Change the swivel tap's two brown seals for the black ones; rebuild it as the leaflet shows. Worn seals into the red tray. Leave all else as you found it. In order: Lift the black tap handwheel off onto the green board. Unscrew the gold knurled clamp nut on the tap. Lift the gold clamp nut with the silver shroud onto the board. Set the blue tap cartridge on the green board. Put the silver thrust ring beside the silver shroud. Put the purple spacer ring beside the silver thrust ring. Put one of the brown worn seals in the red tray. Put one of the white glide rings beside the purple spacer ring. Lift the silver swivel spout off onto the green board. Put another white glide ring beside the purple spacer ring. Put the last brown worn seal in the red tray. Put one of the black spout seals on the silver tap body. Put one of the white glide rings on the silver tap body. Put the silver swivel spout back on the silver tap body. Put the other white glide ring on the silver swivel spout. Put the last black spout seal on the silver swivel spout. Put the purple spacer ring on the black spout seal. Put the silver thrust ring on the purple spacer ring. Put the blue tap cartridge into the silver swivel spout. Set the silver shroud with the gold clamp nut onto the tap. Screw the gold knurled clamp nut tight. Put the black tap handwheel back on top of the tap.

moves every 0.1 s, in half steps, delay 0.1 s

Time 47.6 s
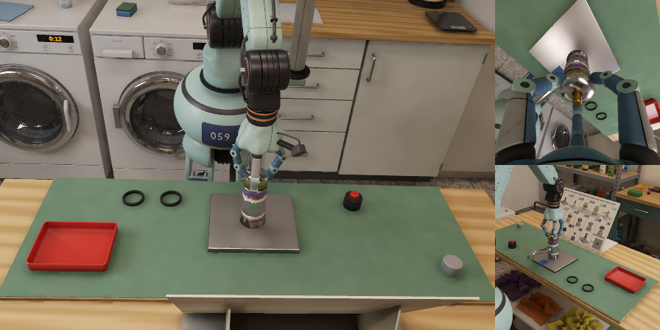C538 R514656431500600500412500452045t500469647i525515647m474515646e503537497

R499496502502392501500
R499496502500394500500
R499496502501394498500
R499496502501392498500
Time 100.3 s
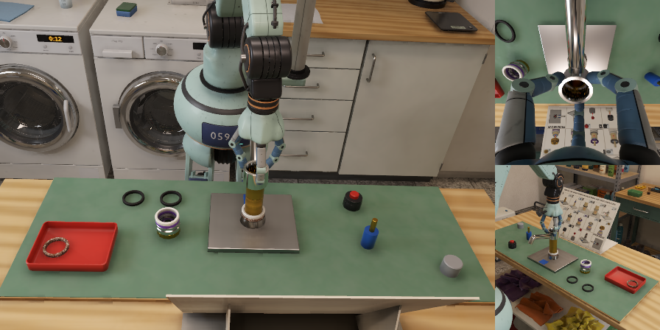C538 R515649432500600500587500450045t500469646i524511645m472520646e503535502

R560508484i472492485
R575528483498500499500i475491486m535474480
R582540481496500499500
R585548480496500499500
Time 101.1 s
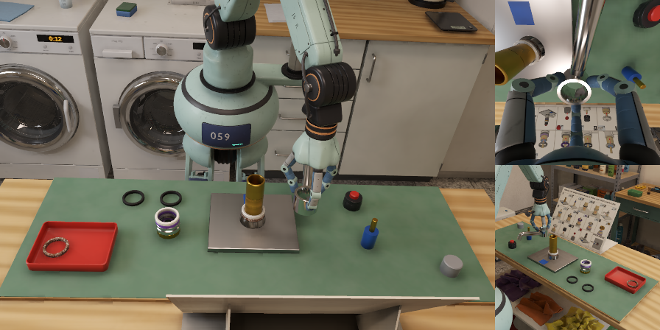C538 R545662424500600495587498450045t500470646i519514644m466516647e517545490

R541570491496500499500
R523562495t499526488i478489488m537476479
R511546499498500499500
R502530501498500499500
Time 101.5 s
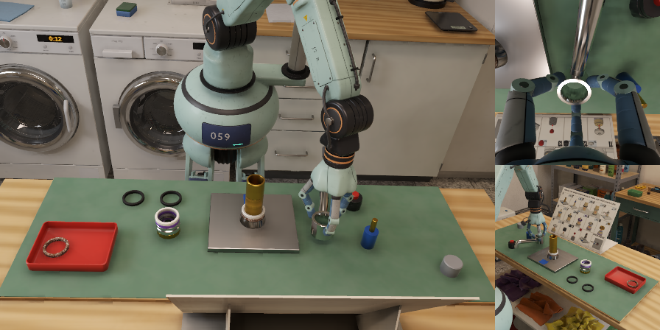C538 R554677422500600492587496451045t500470646i519514644m466517647e524554482

R500516500t499526488i479489488
R500510500
R500504500t499526488i480490489
hold
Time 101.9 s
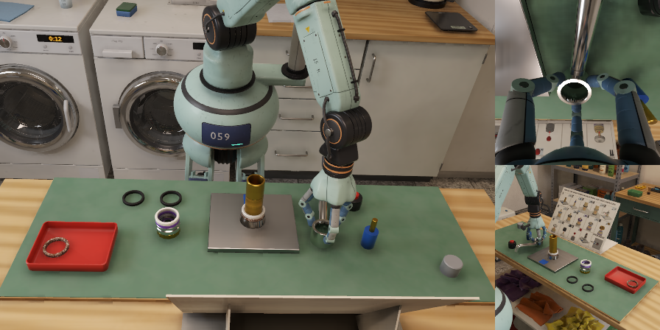C538 R554682422500600491587496451045t500470645i519513645m467517647e525557480

hold
R500504500t499514495i490495495m520486492
Rt500499500i499500500m500500501
Rt500498500i502501500m498501500
Rt500496500i503502500m497501500
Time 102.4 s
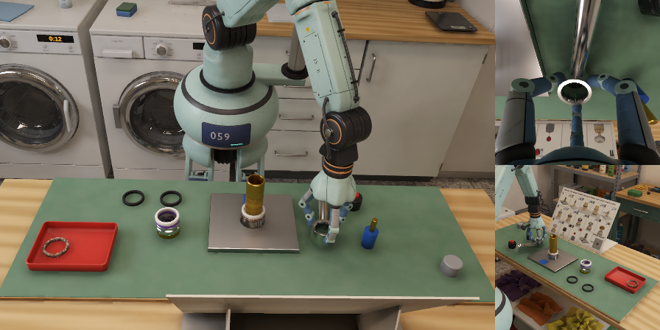C538 R554682422500600491587496451047t500469646i520514645m466518647e525557480

Rt500492500i512507501m495503499
Rt500491500i515507501
Rt500493501i512505501m500501500
Rt500498501i506502501m503500500
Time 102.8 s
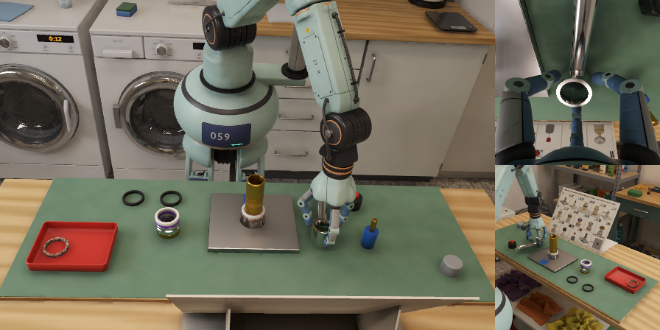C538 R555683422500600491587496451063t500461646i529519646m461521647e526557480

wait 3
Ri500499500
hold
hold
R499484502t500503499i497498499m504498499
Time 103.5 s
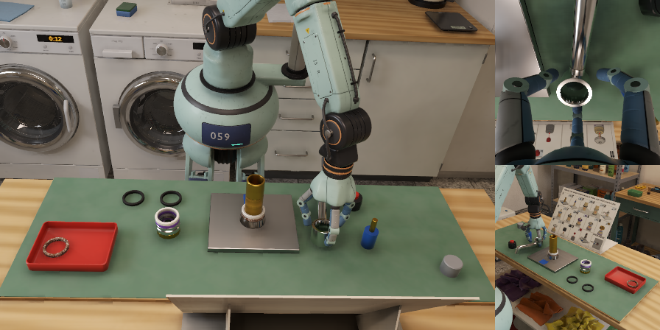C538 R554683422500600491587496451067t500459647i536521647m464521647e525557480

R499466502t500506499i492496498m508495498
R497446501t500502500i497499500m503498500
R489430501502500501500t500498501i502501501m498501501
R468420506504500499500
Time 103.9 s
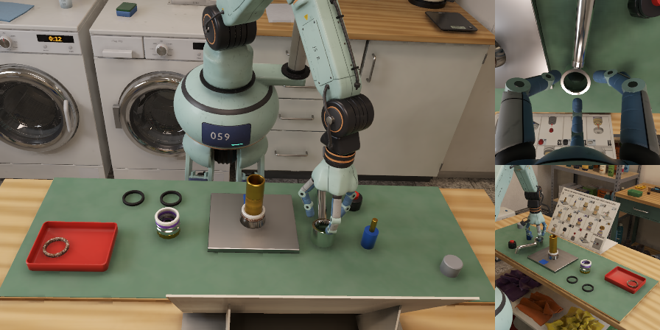C538 R554674422500600491587496451057t500463646i531518646m469518646e524553483

R445418513504500499500
R424430519506500500500m499501500
R413444521506500500500
R404454521506500502500
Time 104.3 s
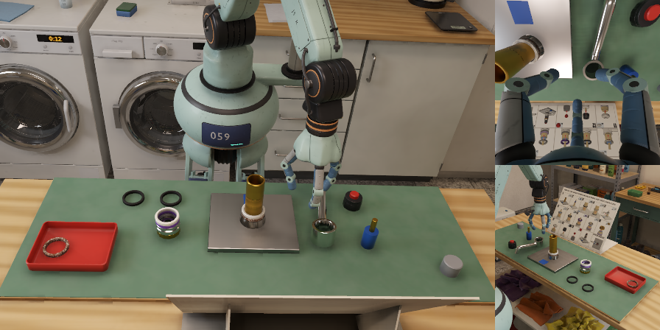C538 R541657425501600495587497451064t500460647i535520647m465520647e515543492

R402462522506500502500
R408474522506500502500
R420490520506500502500
R445518513506500502500
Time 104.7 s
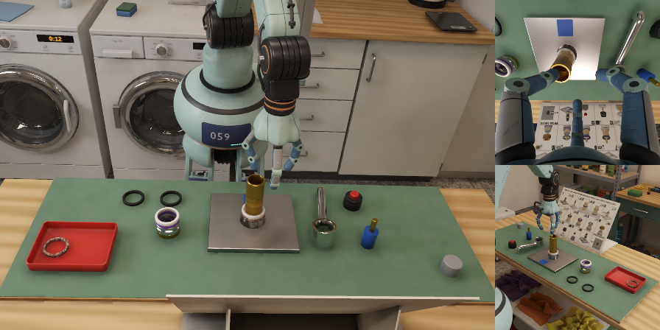C538 R520650430500600498587499451064t500460647i535520647m465520647e505536500

R473544506
R489560501
R498568499
R500572500
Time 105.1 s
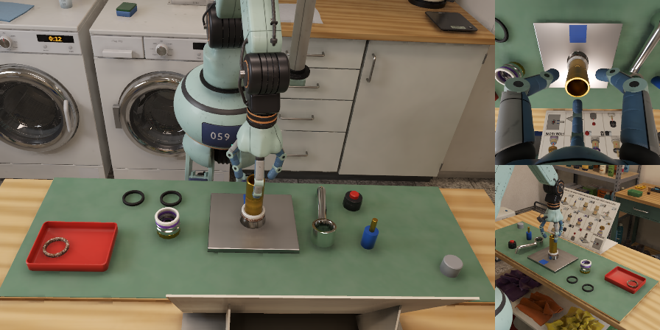C538 R514660432500600500587500451064t500460647i535520647m465520647e503538497

R500572500
R500564500
R500552500
R500538500
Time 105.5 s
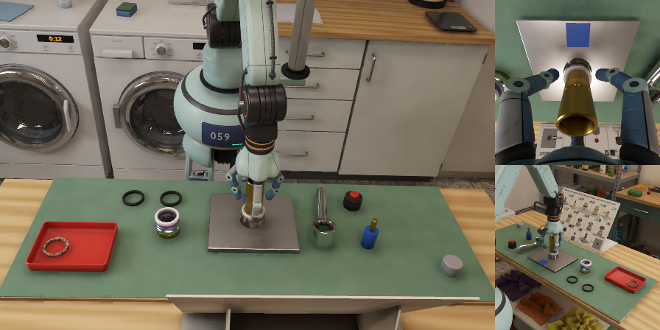C538 R514675432500600500587501451064t500460647i535520647m465520647e505544488

R500524500
hold
R500502500
hold
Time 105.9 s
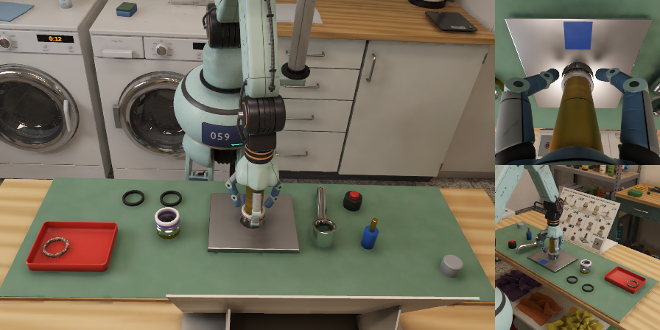C538 R514679432500600500587500451064t500460647i535520647m465520647e505547484

hold
Rt500506500i495498500m505497500
hold
Rt500506500i495498500
Rt500506500i496497500m505497500
Rt500506500i496497500m505497500
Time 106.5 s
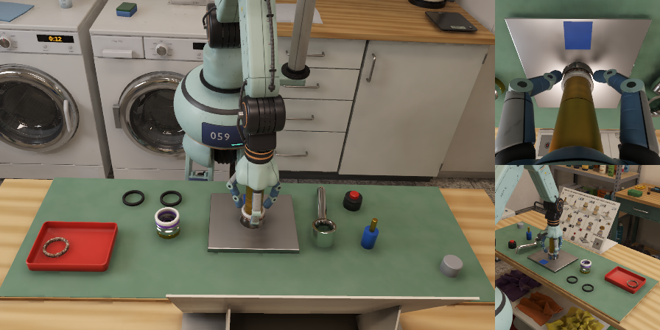C538 R514679432500600500587500451054t500466647i530518647m470518647e505547484

Rt500501500i496497500m505497500
R502496501t500503499i497498499m503498499
R502488501t500507497i493496497m507496497
R500472500
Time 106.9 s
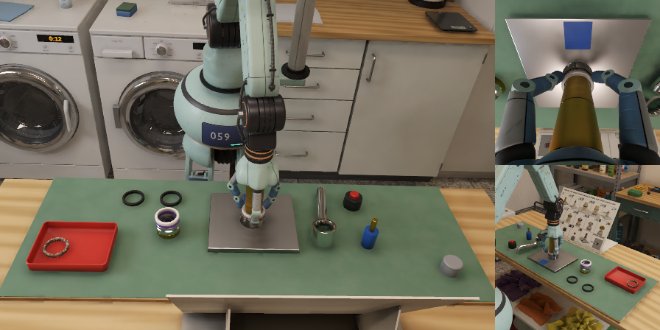C538 R514679432500600500587500451050t500467647i529516647m472516647e505547485

R500452500m508496497
R500436500
R500432500
R500430500m507495498
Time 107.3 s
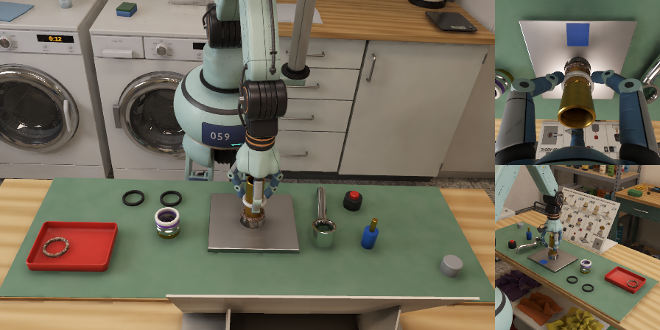C538 R514669432500600500587500451048t500469646i528516646m472516646e505542490

R500430500
R494436498
R486446497
R466466495
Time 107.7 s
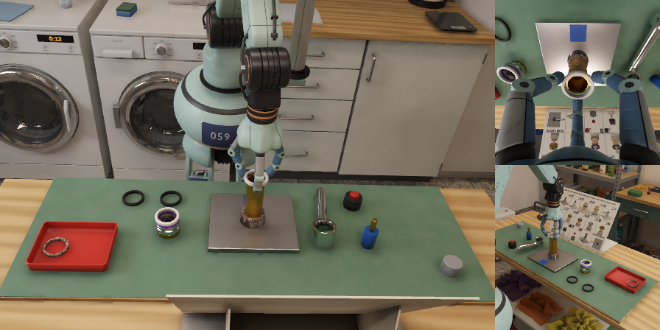C538 R514654432500600500587500451048t500469646i528516646m472516647e503536499

R438494490
R417516483
R407530482
R405538483500500500500
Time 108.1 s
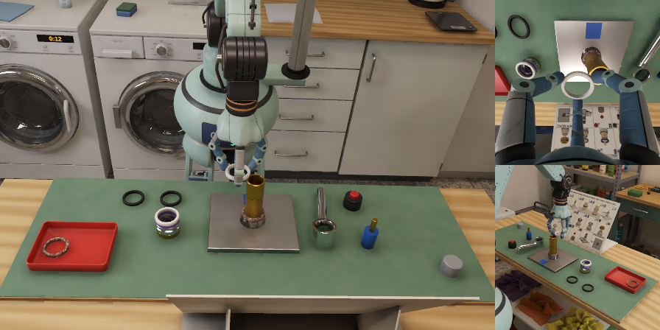C538 R502651430500600500587500451048t500469646i528516646m472516647e499536499

R406542483
R406544483
R408548484
R422552487
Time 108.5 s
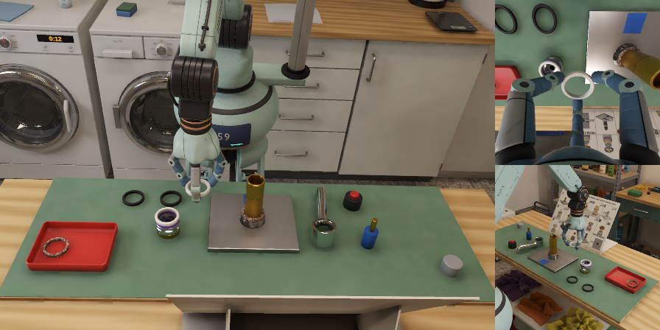C538 R481660426500600500587500451048t500469646i528516646m472516647e491541492

R441556489
R464552494
R484540497
R496526499
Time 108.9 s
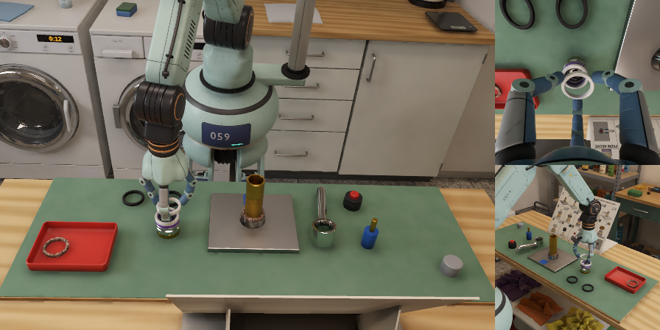C538 R467672424500600500587500451048t500469646i528516646m472516647e484548484

R500516500
R502510501
hold
hold
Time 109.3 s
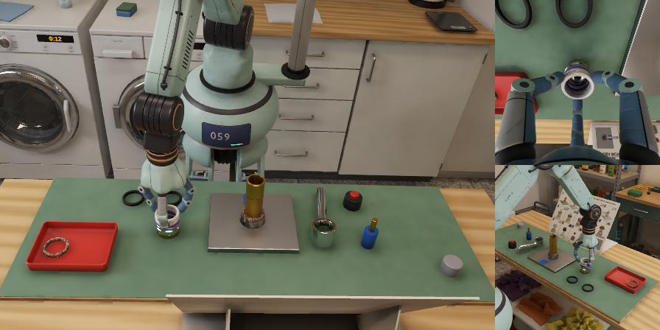C538 R467676424500600500587500451048t500469646i528516646m472516647e483550482

hold
Rt500503499i496498499m503497499
Rt500499500i499500500m501500500
Rt500498500i502501500m498501500
Rt500496500i504502500m497502500
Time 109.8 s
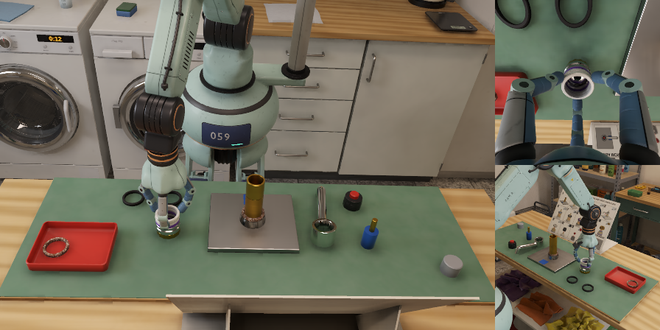C538 R467676424500600500587500451050t500468646i528517646m471517647e484550482

Rt500493500i507504500m494504500
Ri505503500m495503500
hold
hold
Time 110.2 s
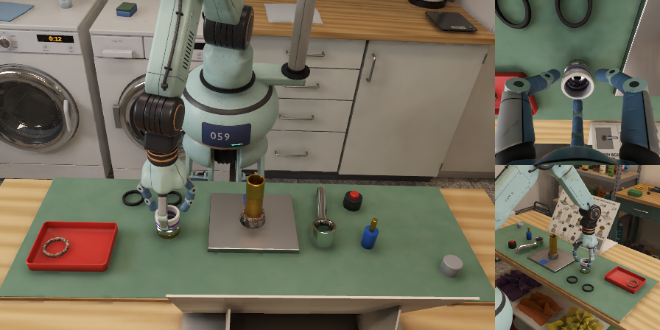C538 R467676424500600500587500451063t500461646i534520646m466520647e484550482

hold
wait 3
R500484500
R502468501
R513450504
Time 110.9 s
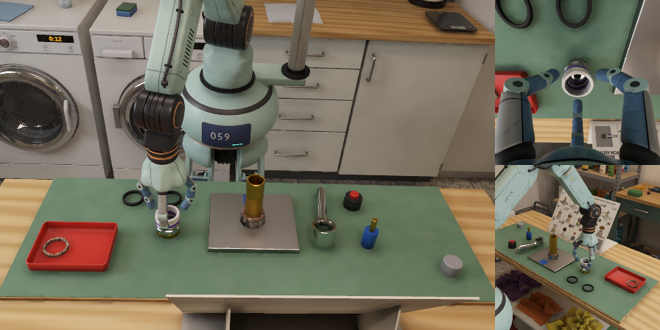C538 R467674423500600500587500451064t500460646i535520646m465520647e484550482

R530440506
R556438510
R578444513
R591454518
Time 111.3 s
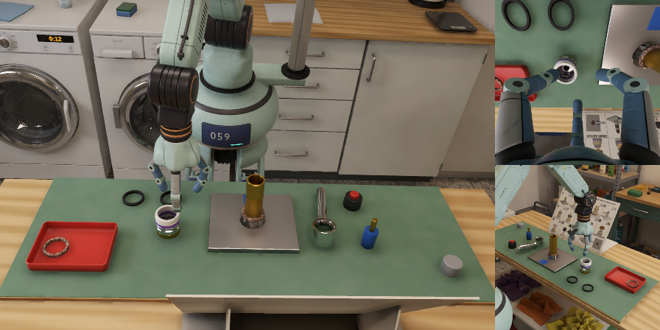C538 R476661425500600499587500451064t500460646i535520646m465520647e488543490

R594460517
R595462517
R595466517
R595474517
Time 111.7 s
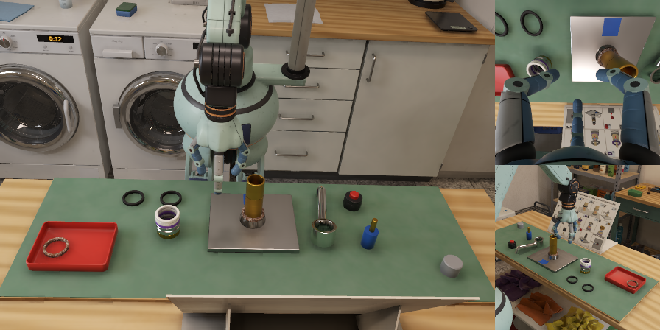C538 R497652429499600500587500451064t500460646i535520646m465520647e496537498

R585486516
R562510510
R536534506
R516554501
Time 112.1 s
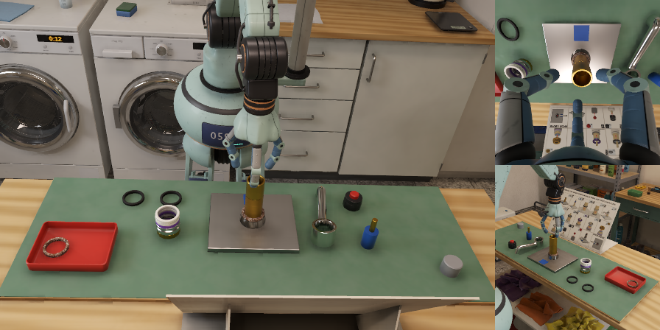C538 R513652432499600500587500451064t500460646i535520646m465520647e502535500

R504566499
R500570500
R500570500
R500568500
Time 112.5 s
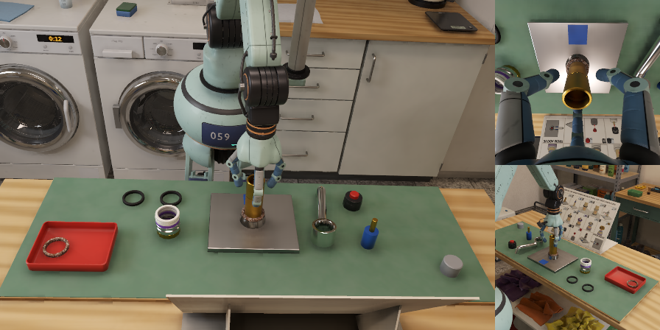C538 R514666432500600500587500451064t500460646i535520646m465520647e504540493

R500562500
R500550500
R500534500
R499522502
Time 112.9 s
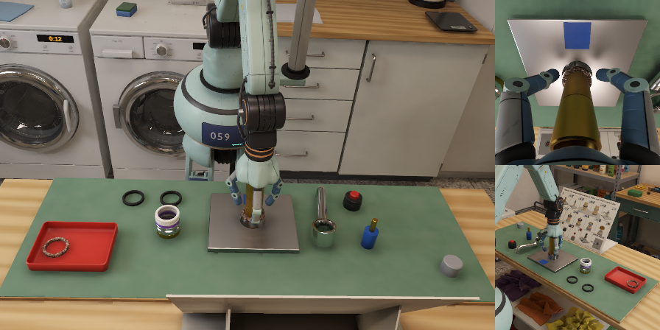C538 R514678432500600500587500451064t500460646i535520646m465520647e505546485

R499512502
R500506500
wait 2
Rt500505500i496498500m504497500
hold
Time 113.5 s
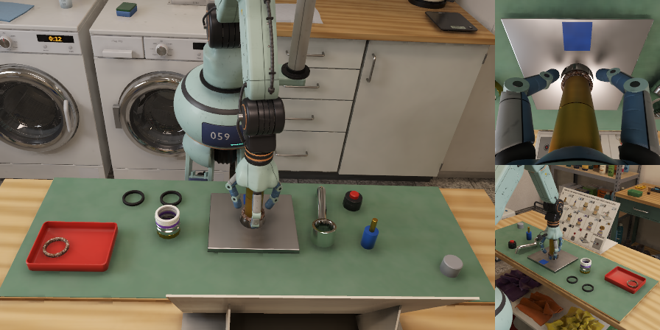C538 R514680432500600500587500451064t500460646i535520646m465520647e506548483

Rt500505500i496498500m504497500
Rt500505500i496498500m505497500
Rt500505500i496498500m505497500
Rt500505500i496498500m505497500
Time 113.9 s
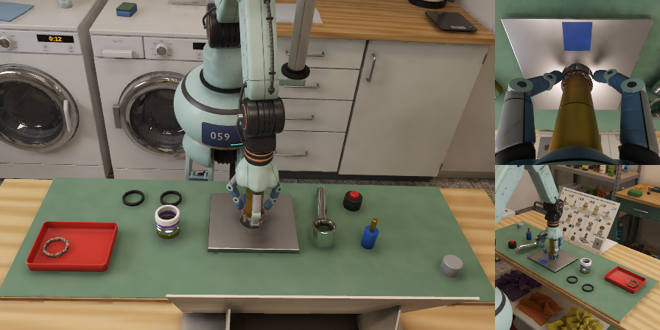C538 R514680432500600500587500451053t500466646i530518646m470517647e506548484

Rt500499500i496498500m500500499
Rt500501500i500499500m502499499
Rt500505499i496497499m507496498
Rt500508498i494496498m509494497
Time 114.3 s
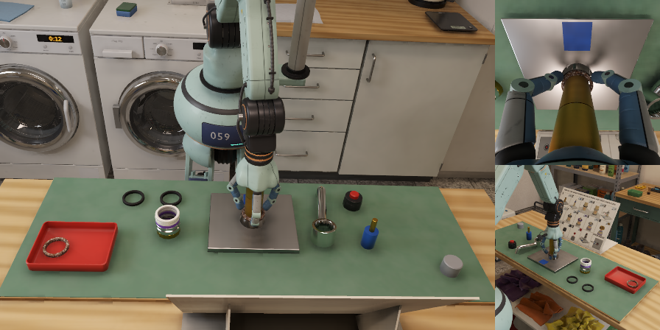C538 R514680432500600500587500451050t500467647i528516647m471517647e506548484

hold
R500500500m508495498
R500490500t500506498
R500472500
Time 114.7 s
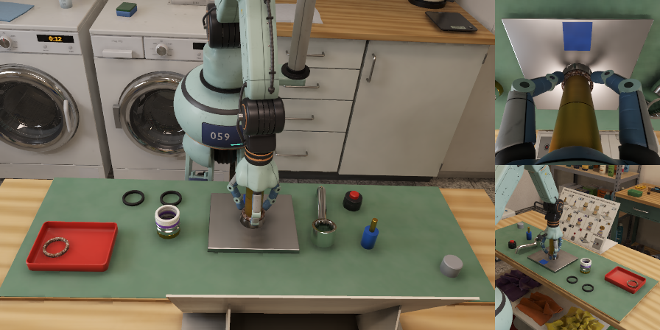C538 R514680432500600500587500451048t500468647i528516646m472517647e506548484

R500450500
R499438502
R500432500
R500430500
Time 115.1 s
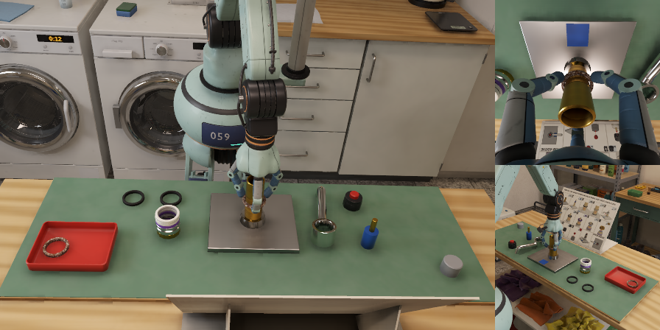C538 R514669432500600500587500451048t500468647i528516646m472517647e505543489

R500428500
R498432499i493497498m507494497
R492438497500504500500
R473454493502508501500
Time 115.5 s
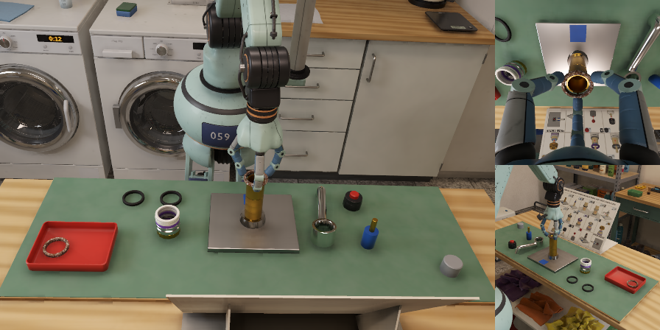C538 R514653432500600500587500450048t500468647i528516646m472517647e503537498

R446476486502510501500
R421496478500512500500
R407514475500514500500
R401524473500514500500
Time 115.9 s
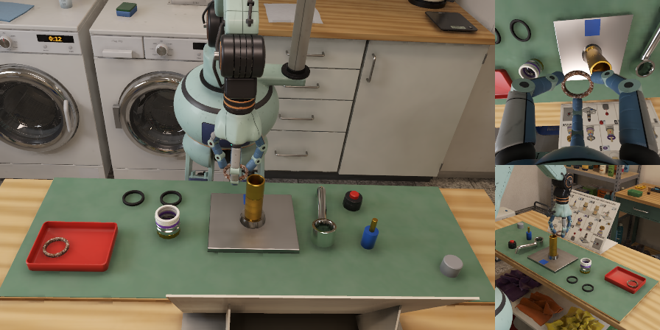C538 R501649428500600500582500443048t500468647i527516646m472516646e499535500

R401528473500516500500
R401528473499516502500
R401528473499516502500
R401528473499516502500
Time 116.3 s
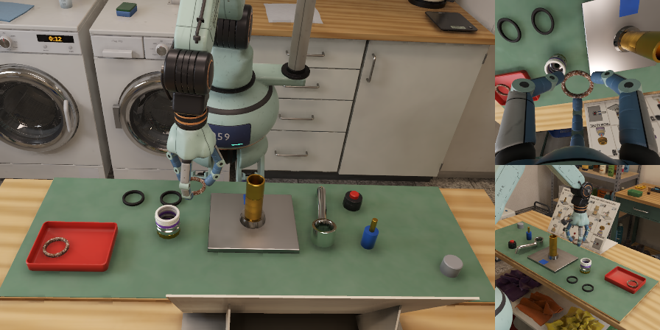C538 R478655423501600500575500434048t500468647i527516646m472516646e491540493

R401528473499514502500
R401528473499514502500
R403528474499516502500
R403528474499516502500
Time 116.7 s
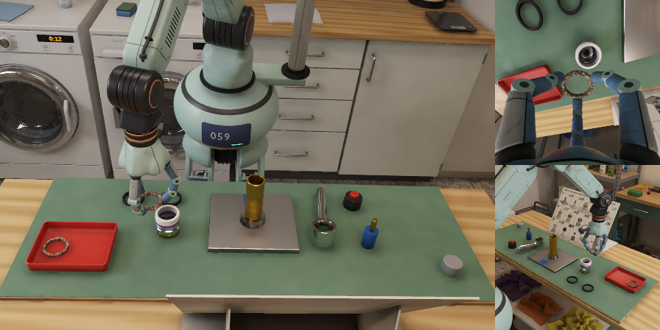C538 R456661417501600501567500426048t500468647i527516646m472516646e482548485

R401528473499516502500
R403530474499516502500
R409534476497514501500
R423538478497512501500
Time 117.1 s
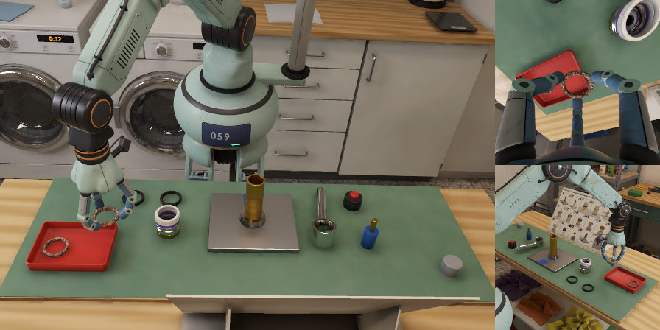C538 R435668412500600501558500418048t500468647i527516646m472516646e470558478

R444538485499510502500
R467532491499508502500
R485522495
R492516497499504502500
